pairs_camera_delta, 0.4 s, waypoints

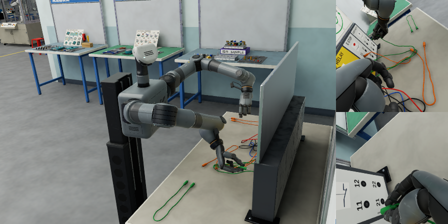R 326 245 1377, 91 33 -25, -38 90 -22, 0, tips 17 38 123, 25 59 126, 6 45 123, -14 43 56. L 431 23 1768, 7 92 38, 25 -39 89, 15, tips 18 -25 107, 26 -68 109, 6 -44 75, -13 -40 66. Base. Camera 921, -6 -92 -39

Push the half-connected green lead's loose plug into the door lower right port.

R: position x=-15 y=+82 z=-41 rotation rx=-0.5 ry=+0.6 rz=+0.8 thumb thumb_x=+3 thumb_y=+24 thumb_z=-11 index index_x=-2 index_y=-19 index_z=-7 middle middle_x=+0 middle_y=-9 middle_z=-5 ring ring_x=+0 ring_y=+0 ring_z=+0 | L: position x=-1 y=+1 z=+1 rotation rx=+0.3 ry=+0.2 rz=+0.4 grip=-1 thumb thumb_x=+0 thumb_y=+0 thumb_z=+0 index index_x=+0 index_y=+0 index_z=+0 middle middle_x=+0 middle_y=+0 middle_z=+0 ring ring_x=+0 ring_y=+0 ring_z=+0 | base forward=+0 left=+0 turn_left=+0.0
